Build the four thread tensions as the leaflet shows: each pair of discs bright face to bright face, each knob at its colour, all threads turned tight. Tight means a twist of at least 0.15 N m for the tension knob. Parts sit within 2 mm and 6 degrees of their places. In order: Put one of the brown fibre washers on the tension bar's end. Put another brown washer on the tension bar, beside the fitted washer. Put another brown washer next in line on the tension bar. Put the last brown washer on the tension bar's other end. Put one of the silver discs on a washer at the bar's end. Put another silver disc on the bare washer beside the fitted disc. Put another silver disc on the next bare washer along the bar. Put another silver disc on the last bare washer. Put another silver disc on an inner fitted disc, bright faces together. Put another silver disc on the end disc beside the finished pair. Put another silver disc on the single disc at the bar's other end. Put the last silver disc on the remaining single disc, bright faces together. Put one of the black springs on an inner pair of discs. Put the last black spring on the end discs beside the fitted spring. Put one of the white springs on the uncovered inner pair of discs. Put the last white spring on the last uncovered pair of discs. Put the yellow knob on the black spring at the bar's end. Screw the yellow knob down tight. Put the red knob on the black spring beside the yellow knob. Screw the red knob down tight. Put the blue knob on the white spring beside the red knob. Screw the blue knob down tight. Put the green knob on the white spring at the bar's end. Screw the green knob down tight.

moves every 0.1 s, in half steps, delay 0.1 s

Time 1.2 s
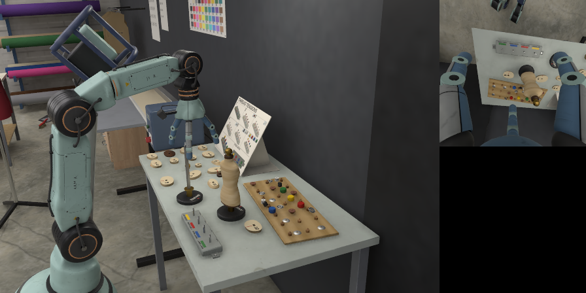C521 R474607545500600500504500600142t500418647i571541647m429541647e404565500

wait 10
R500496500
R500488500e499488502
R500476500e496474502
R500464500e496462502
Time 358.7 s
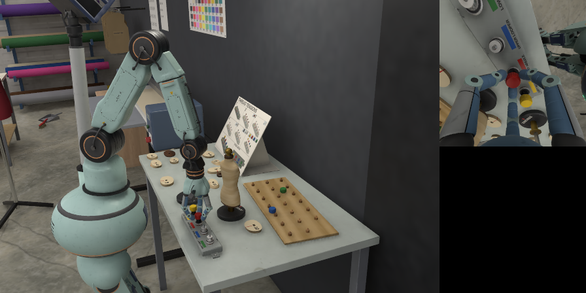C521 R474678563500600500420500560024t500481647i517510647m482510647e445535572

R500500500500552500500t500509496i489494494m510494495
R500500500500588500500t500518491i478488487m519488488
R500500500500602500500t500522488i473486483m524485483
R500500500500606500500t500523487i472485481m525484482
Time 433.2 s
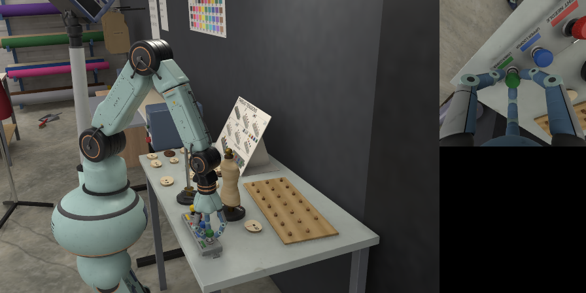C521 R485678534500600500554500584031t500476646i520512646m479512647e448540557

R500500500500394500500
R500500500500390500500
R500500500500390500500
R500500500500392500500
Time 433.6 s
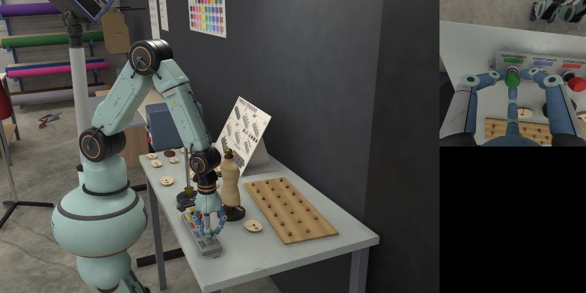C521 R485678534500600500477500597031t500476646i520512646m479512647e448540557

R500500500500398500500
R500500500500436500500
R500500500500478500500
hold
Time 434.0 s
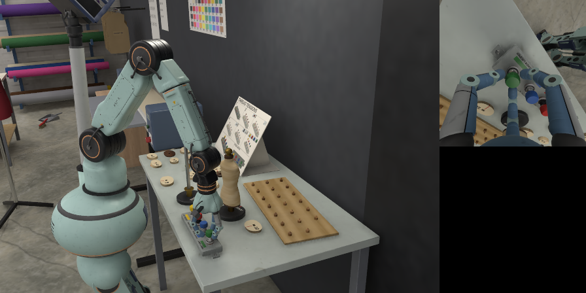C521 R485678534500600500434500575031t500476646i520512646m479512647e448540557

hold
R500500500500502500500t500504500i496498500m504498500
R500500500500504500500
R500500500500508500500i496498500m504498500
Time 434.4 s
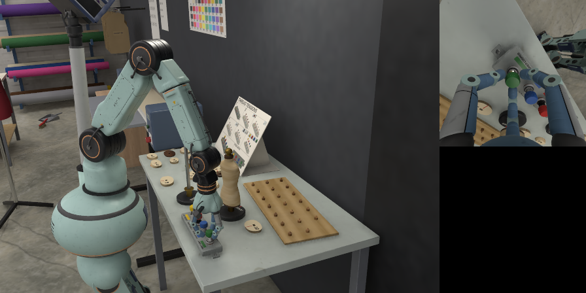C521 R485678534500600500435500576025t500479646i517510647m482510647e448540557

R500500500500520500500t500504500i496498500m504497500
R500500500500554500500t500499500i501500500m504497500
R500500500500588500500t500505498i493496496m507496496
R500502500500604500500t500511495i485492492m514492492
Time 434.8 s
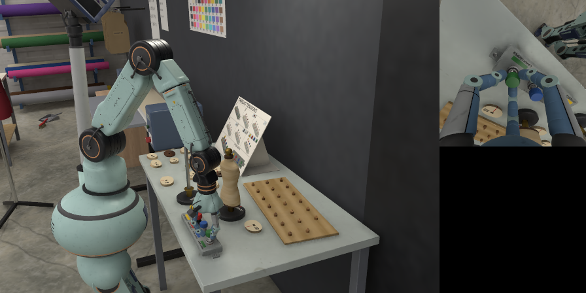C521 R485678534500600500477500597022t500480646i517509646m484509647e448540557

R500502500500606500500t500516492i479489488m519488487
R500500500500610500500
R500500500500608500500
R500498500500606500500m518489489
